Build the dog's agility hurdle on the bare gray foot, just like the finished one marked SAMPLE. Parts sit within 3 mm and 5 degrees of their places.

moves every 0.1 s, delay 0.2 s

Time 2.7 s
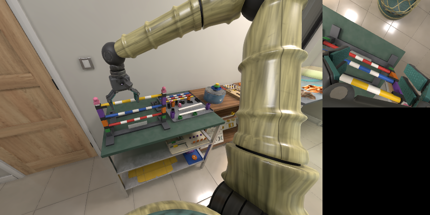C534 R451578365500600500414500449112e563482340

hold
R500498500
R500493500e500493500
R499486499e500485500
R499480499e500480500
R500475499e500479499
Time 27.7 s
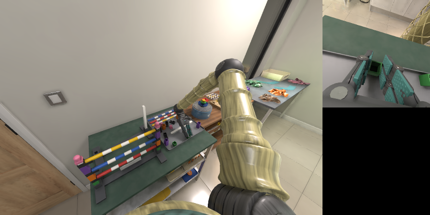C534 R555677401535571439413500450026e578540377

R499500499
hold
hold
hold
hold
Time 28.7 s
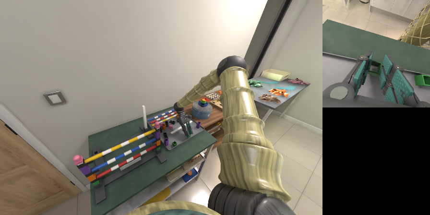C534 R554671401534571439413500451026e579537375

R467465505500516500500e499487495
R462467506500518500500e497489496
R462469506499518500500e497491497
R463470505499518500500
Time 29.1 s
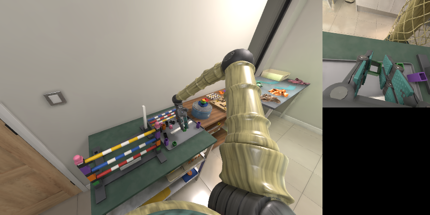C534 R544657402524571434406500466026e581530372

R463470506500519500500
R462469506500519500500
R461466506500519501500
R462466505500518501500e501488493
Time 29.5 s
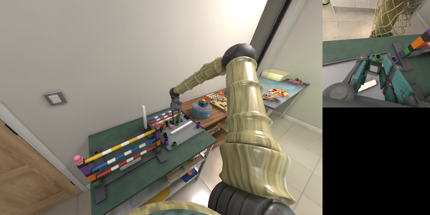C534 R526642405502571429400500497026e579525370

R463465506500518500500e501488493
R462466507499519500500
R461466507500519501500
R461468506500518500500
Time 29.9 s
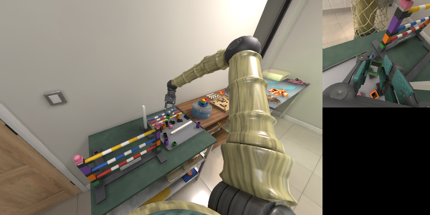C534 R509627408483571432403500524026e578519367

R460468506500519500500
R459470507500519501500
R457471508500519501500
R457474509500518500500
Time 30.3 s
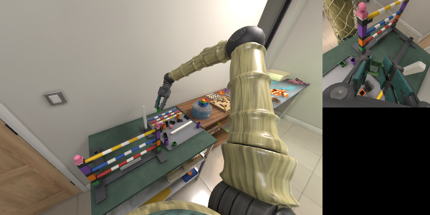C534 R492613411465571439414500550026e575512364

R456477509500518500500e488488494
R458483508501517500500
R466491506501514501500
R477500504500510501500
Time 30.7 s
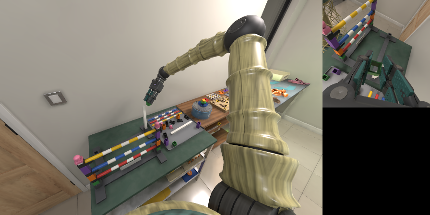C534 R473602415450571450430501571026e570505361

R487508503500506500500
R494508501
hold
R500499499
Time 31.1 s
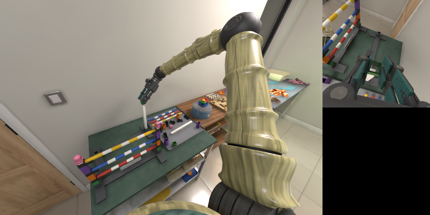C534 R464602416444571457440500580026e565503360

hold
hold
hold
R500504500
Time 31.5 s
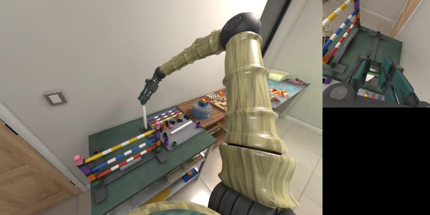C534 R464602416444571457440500580026e565504360

R501508500
R501509500
R500509500
R500508499
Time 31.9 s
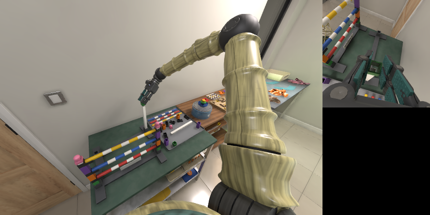C534 R464605417444571457440500580026e565504361

R499507499
R499505499
R500504499
R500502499
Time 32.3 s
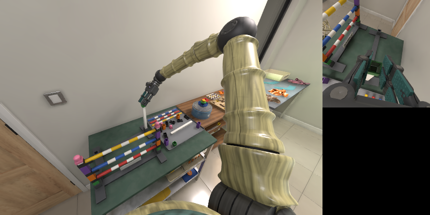C534 R464608417444571457440500580026e565506362

hold
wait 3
R499499499
hold
hold
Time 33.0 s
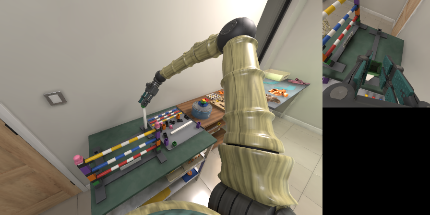C534 R464609416444571457440500580026e565506362

hold
R500509500
R500521500
R499532500
R499539500
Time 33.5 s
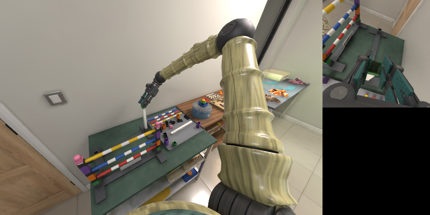C534 R464612417444571457440500580026e564507363

R500544499e498523515
R500547499e498526516
R500548500e496527516
R500548500e495528515
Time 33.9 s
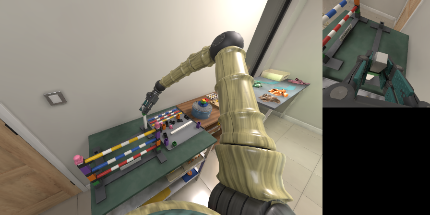C534 R464630416444570457439500580026e562515369

R500548499
R500545499
R500539499
R500531500
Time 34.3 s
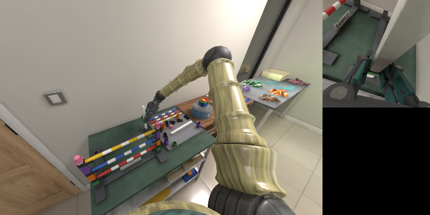C534 R464648416444570457439500580026e560528376

R500523499
R499514499
R500506499
hold
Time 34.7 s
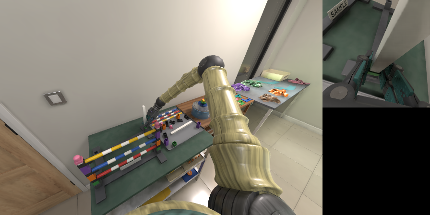C534 R464663416443570457440500580026e557538380

hold
R499500500501500499513
hold
R499500499500500500500
